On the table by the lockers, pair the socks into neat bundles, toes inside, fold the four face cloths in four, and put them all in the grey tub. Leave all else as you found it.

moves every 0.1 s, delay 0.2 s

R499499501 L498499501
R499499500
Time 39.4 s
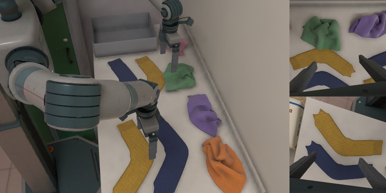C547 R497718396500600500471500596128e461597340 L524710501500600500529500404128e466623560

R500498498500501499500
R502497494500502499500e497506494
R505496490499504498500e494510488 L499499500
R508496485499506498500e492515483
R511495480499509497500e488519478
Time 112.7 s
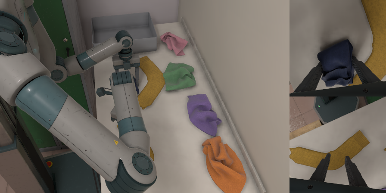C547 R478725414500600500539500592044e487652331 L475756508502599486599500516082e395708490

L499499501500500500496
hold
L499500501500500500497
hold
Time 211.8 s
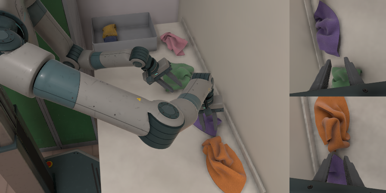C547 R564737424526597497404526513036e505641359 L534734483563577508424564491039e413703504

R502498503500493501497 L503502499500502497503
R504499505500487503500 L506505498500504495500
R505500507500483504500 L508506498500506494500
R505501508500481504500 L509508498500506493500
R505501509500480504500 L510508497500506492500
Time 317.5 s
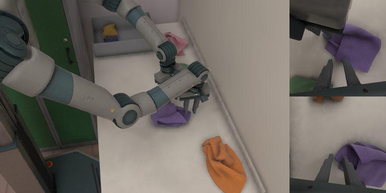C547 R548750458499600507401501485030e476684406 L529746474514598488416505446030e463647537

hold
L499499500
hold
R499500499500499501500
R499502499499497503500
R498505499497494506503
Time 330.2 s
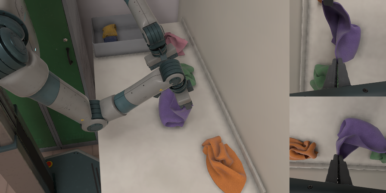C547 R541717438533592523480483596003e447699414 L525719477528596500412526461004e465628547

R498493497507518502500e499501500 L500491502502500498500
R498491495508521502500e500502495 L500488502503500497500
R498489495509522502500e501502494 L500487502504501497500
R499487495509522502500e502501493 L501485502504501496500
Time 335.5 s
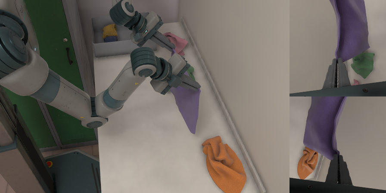C547 R543674424569567528562426525003e448698416 L526674480571569515432572485004e467602550

R478505501506496487500e454526466 L476505506503504488500
R470507501508495483500e433530456 L468507506503504486500
R464511497509496481500e416527456 L462511501502503489500
R461514493509497482500e406521461 L460515495501502493500
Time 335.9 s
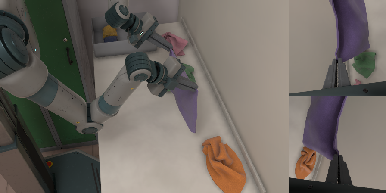C547 R540675424573561531556421524003e441703411 L523675482575564515437577487004e466605552

R458518489509499483500e399512467 L459519489501501497500
R458523487508500485500e397502470 L459524487
R465528488506500489500e412496474 L466528488
R475532491504500493500e434493478 L476532492
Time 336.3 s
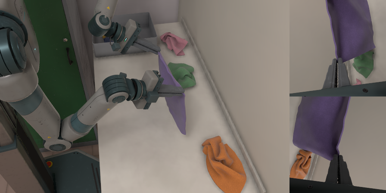C547 R528680423582542538538409518003e411710399 L510680482582556513445583490004e466614551

R490536496501500498500 L490537496
R503540500499500503500 L503540501
R515538505497500506500 L515538506
R524535508496500508500 L524534509e494511505
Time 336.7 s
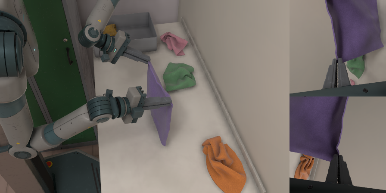C547 R519692420586533540530405514003e386709391 L501692479582556513445583491004e466627546

R530531511495500509500 L530531511e495506506
R534530511495500509500 L534529512e496503505
R534529511495500510500 L534530512e497504503
R533530511495501510500 L533530512500500502500
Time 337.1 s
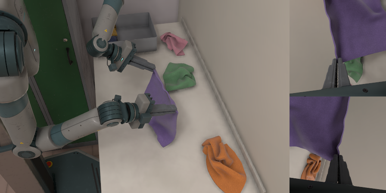C547 R527704423582542539538409518003e396710395 L510704481582556514445583491004e464630548

R531530510495501510500 L531530510499500503500
R531530511495500510500 L530530510499500505500
R530530510495500511500 L530530510498501506500
R531530510494500510500 L531530511498501506500e501502497
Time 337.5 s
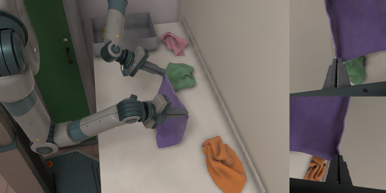C547 R538713426578551536546414521003e406710398 L520713484581557514444582491004e464632548

R531531510495500510500 L531530511498501507500
R531530510495500509500 L531529511498500507500
R528528509496500508500 L529526510498500507500
R525524509496500507500 L525523509499500507500
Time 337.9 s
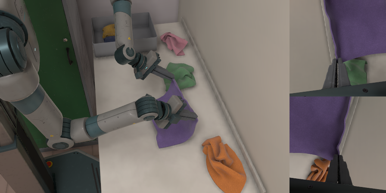C547 R548723429571562533556421526003e420709402 L530723488577563512438578490004e464633547

R519518507497500505500 L519518507499500506500
R514513505498500504500 L514513505499500504500
R508507503 L508508502
L503503501
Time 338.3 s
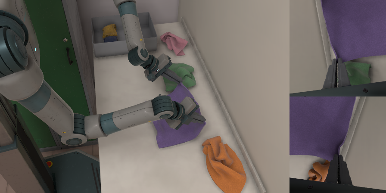C547 R558732432566569531562427529003e431707404 L540732491572569512432573489004e465634545

L500500500500500501500
L499499500
hold
hold
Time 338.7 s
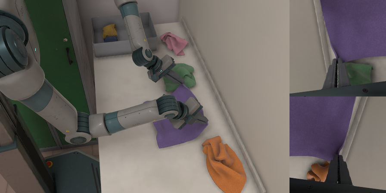C547 R560734433564570530564429530003e433706405 L542734491570570511431571488004e465635544

hold
R494493498500500499500 L494492499500500498500
R489485496501500498500 L489485497501500496500e499495505
R481474494502500495500 L481474494501500493500e498493508
R475465492503500493500 L475466491502500491500e498491509
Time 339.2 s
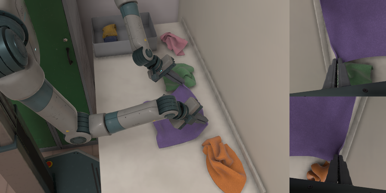C547 R560734433565570530563429530003e433706405 L542734491570570511431571488004e465634544

R471461491504500492500 L471460490502500491500
R470458490505500491500 L470458490502500492500
R470458490505500491500 L470458490501500493500
R470459490505500491500 L470459490501500494500e500487506
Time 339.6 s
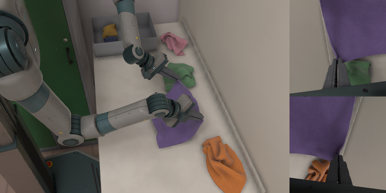C547 R551722430570564532558423527003e423709403 L533722489577563512438578490004e464631548

R470459490505500490500 L470459490501500495500e502485503
R470458489505500490500 L470458490501499496500
R469458489505500490500 L469459490501499497500
R469458489505500490500e470502487 L469459489
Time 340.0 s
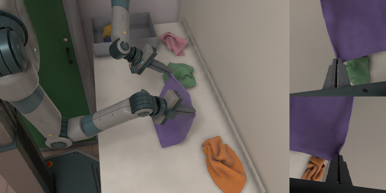C547 R543711428575556535550417523003e415710402 L525711486580558512442581490004e464627550

R469459490505500489500e470501487 L469459490501500498500
R469460490505500489500 L470459489
R471462491505500490500 L471463490e506484496
R474466491505500491500 L474466491e506485494
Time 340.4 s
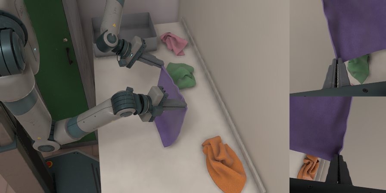C547 R533697424581545537541411519003e404710399 L515697483582556513445583491004e465623550

R479473493504500492500 L479473493
R484480495503499494500 L484480495
R490488497 L490488497
hold
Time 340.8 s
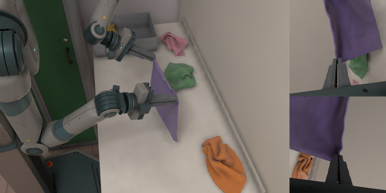C547 R524686422585534539531406514003e395710396 L506686480582556513445583491004e467618549

R498497499501500499500
hold
hold
hold
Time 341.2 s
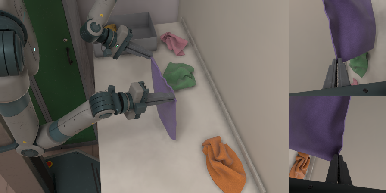C547 R522683421586531540528405513003e393710394 L504683480582556513445583491004e467617548

hold
hold
R499499500
hold
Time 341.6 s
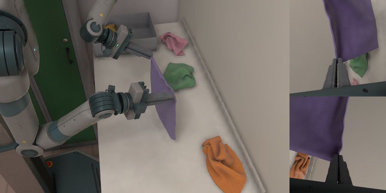C547 R522683421586531540528405513003e393710394 L504683480582555513445583491004e467617548

hold
hold
hold
hold
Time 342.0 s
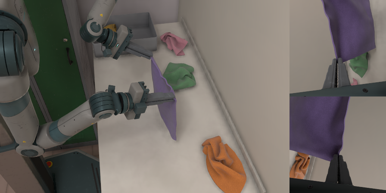C547 R522683421586531540528405513003e393710394 L504683480582556513445583491004e467617548

hold
hold
hold
hold
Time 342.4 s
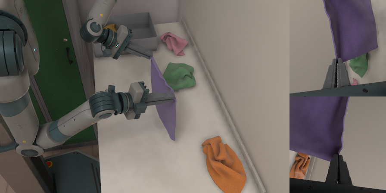C547 R522683421586531540528405513003e393710394 L504683480582556513445583491004e467617548

hold
hold
hold
hold
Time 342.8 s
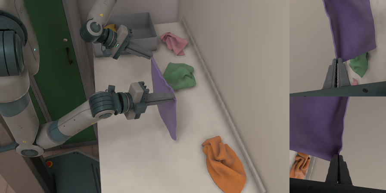C547 R522683421586531540528405513003e393710394 L504683480582556513445583491004e467617548

hold
hold
hold
hold
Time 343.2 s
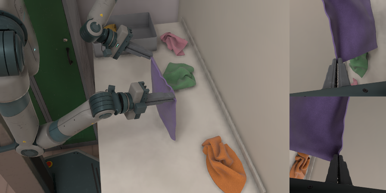C547 R522683421586531540528405513003e393710394 L504683480582556513445583491004e467617548

R514510505498500502500 L514510504
R528521510497500505500 L528521509
R538531513496500508500 L539531514e493507510
R540536514495500510500 L541536515e494509508
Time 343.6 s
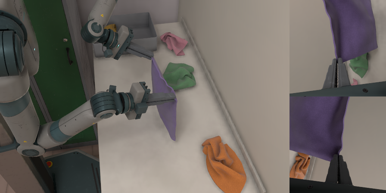C547 R524685422586532540529405514003e394710395 L506685480582555513445583491004e467617548

R539540513494500511500 L539539514e495513505
R536541512494500511500 L536541513e496517501
R534542511495501511500 L534542512e496521499
R533543511495501510500 L534544512e497521497
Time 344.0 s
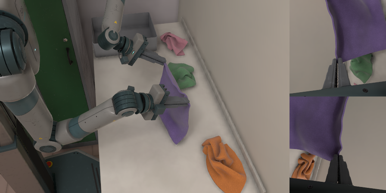C547 R538697426581544538540410519003e407710399 L520697484582555514445583491004e465621550

R534544511495500510500 L534545512499500502500e498520495
R534544511494500511500 L534545512499500505500e499517494
R534544511494500511500 L534544512498500508500e501512492
R533544511494500511500 L534544511497501511500e504508489
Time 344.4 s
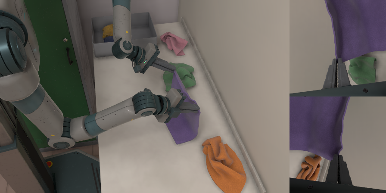C547 R549712430576555535550416523003e419709402 L531712488581556514444583491004e464627549

R533545511494500511500 L533544511497501512500
R530542510495500510500 L531542511497500512500
R521530507496500508500 L521530508498500509500
L511515503
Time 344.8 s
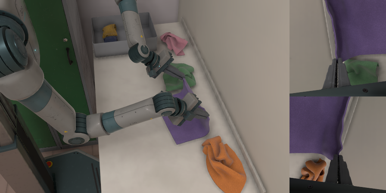C547 R561727433568566532560425528003e432706404 L543727492574566512435575489004e465631546

hold
L499499500
hold
hold
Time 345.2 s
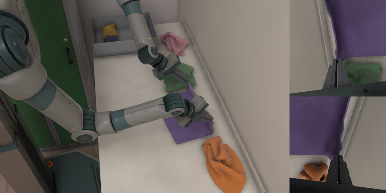C547 R565733434564570530564429530003e439704406 L548733493570571511430571488004e466633543

hold
R493499498500501500500 L492499497500498500500
R484498495500502500500 L483499494500497499500
R473498491500503499500 L471498490500495499500e499506498
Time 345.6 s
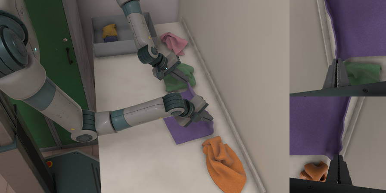C547 R565733434564570530564429530003e439704406 L548733493570571511430571488004e466633543

R465499488501503498500 L464499488501494498500e499509496
R462503486501503497500 L460503487501496497500e497515496
R461509486502502496500 L459510486501497496500e494522496
R463517487502501495500 L461517486501499494500e492528495
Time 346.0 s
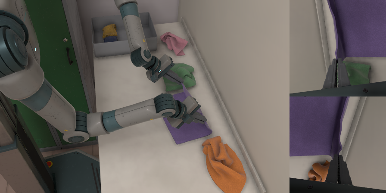C547 R557733432566569528564428528003e431706406 L539733490570570515432572485004e466634543

R464523488503500494500 L462522486502500493500e485540495
R465526488503500493500 L464526486502500492500e479549495
R466527488504500493500 L465527487502500492500e478549493
R470526489503500494500 L468527489502500493500
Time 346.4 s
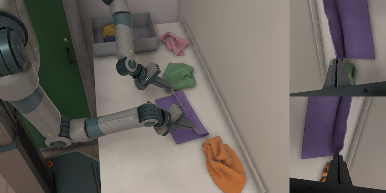C547 R545739428570565529560424525003e415709403 L526739486574565517437576485004e463643542

R475525491502500496500 L473525491
R481522493501500497500 L480521493
R487517495 L486517495e488521495
R492510497 L492510497500500499500
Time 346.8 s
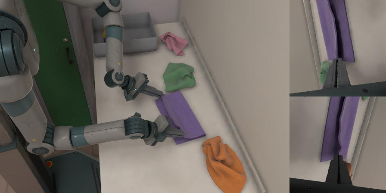C547 R534748425574559531555419523003e399710396 L515748483579559518443581486004e455659539

hold
L498501499
hold
hold
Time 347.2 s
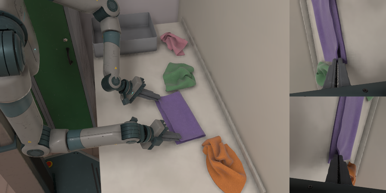C547 R533751424575559531554419523003e397710395 L513751482579559518443581486004e453663538

hold
R497499499 L496498499
R494498498500500500515 L494498498500500500514
L494498498
hold
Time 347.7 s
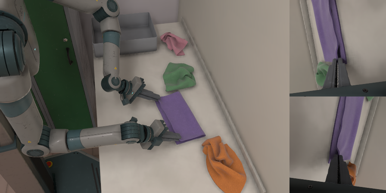C547 R532751424575559531554419523014e397710395 L513751482579559518443581486009e453663538

hold
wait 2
R493496498 L493496498
R486492496500500500507 L487492496500500500506
R483484495500500501500 L482486494500500501500
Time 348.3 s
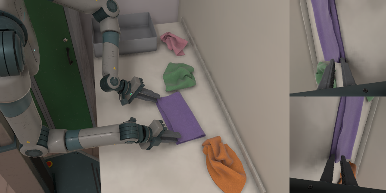C547 R531751424575559531554419523018e396710395 L512751481579559518443581486018e453663538

R484477495500500502507 L481481494500499502507
R488469496498500504500 L482477495499499504500
R491465497497500506506 L485476496498498507506e507484508
R494463498496500508500 L489476497497498509500
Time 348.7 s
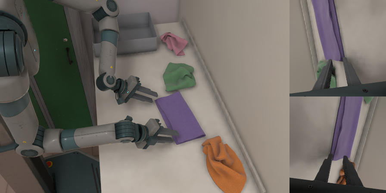C547 R527747422574559531555420523032e392710395 L507748480578559518442580486031e452663540

R495463498496500509500e524502504 L492478497497498510503
R497468498496500509500e527503500 L495481497498498509500
R498474498497500507500 L496485498498498507500
R499483499498500505500 L498490499499499505500
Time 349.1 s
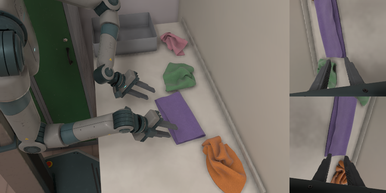C547 R525735422569566529561425526038e395710398 L503740479572567518436575483040e455657543

R499491499499500503503
R499496500
hold
hold
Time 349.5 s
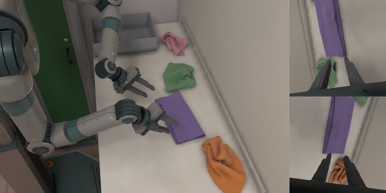C547 R524729421564572527566430528041e401710398 L502736479567572518431570481040e456654544

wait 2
R500499500500499499500
R501497503499497499500
R504495509497493497500
R507491516494488496500
